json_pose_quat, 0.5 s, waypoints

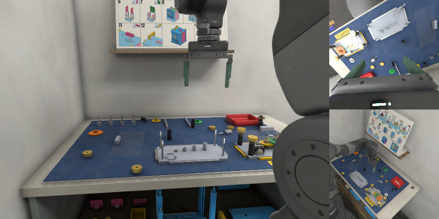R 471 180 997, 0 0 -100, 0 100 0, 110. Base. Camera -165 143 1074, 94 25 -25, 26 -97 0
{"arm": {"position": [0.471, 0.180, 0.997], "rotation": [0.001, 0.000, -1.000, 0.001], "gripper": 0.110}, "base": [0.000, 0.000, 0.000]}

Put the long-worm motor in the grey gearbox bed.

{"arm": {"position": [0.471, 0.180, 0.937]}}
